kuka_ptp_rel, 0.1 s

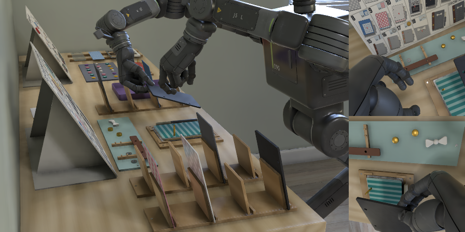R joints 116 34 -113 77 -40 82 -110, 489 -97 127, -69 63 -36, 38 -12 -92, 0, tips 15 41 124, 24 54 125, 6 54 125, -10 43 56, -22 42 51. L joints 122 49 -94 113 98 -74 75, 458 119 185, -29 -34 -90, -95 -1 31, 34, tips 15 -22 124, 24 -71 125, 6 -71 125, -10 -40 66, -21 -39 60. Torso joints 190. Base. Camera 825 1295 531, -27 -90 -33, -96 29 0

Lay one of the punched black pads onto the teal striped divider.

R: PTP_REL {A1 -2.47, A2 -2.94, A3 -0.70, A4 -3.91, A5 2.52, A6 3.14, A7 1.18}
L: PTP_REL {A1 0.15, A2 -0.01, A3 0.08, A4 -0.01, A5 0.10, A6 -0.11, A7 0.01}
L: GRIP(33.9)
SET_torso({t1 -0.8})
